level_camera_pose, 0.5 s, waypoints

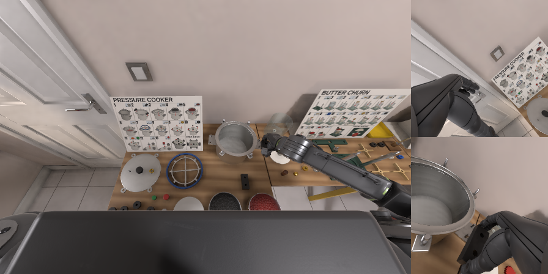R 273 551 288, 0 100 0, 11 0 99, 66, tips 13 1 105, 20 79 106, 5 79 105, -8 36 47, -18 35 43. L -442 151 183, 0 100 0, 0 0 -100, 81, tips 13 10 103, 18 -89 104, 3 -90 105, -11 -90 102, -24 -88 86. Base. Head 0 58. Camera 695, 0 85 53, 100 0 0
R568638322500600500511500599066t500500500i500500500m500500500r500500500l500500500 L389538296500600500500500400081t500500500i500500500m500500500r500500500l500500500 B500500500 E500500

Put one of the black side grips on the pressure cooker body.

R566641334500600500511500599052t502534497i499483501m499482498
